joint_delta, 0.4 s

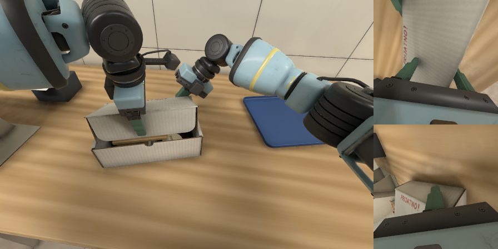R joints 116 19 -76 55 110 -73 31, 677 -56 853, 1 64 -77, -1 -77 -64, 0. L joints 143 18 -97 94 95 -84 -17, 551 41 925, 22 0 -98, -98 2 -22, 84. Torso joints 297. Base. Head -10 45. Camera 227 -14 1200, 70 -12 -71, -17 -98 0

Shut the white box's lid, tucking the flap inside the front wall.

R500499500499500500499500 L486503495511492507509499 B500500500
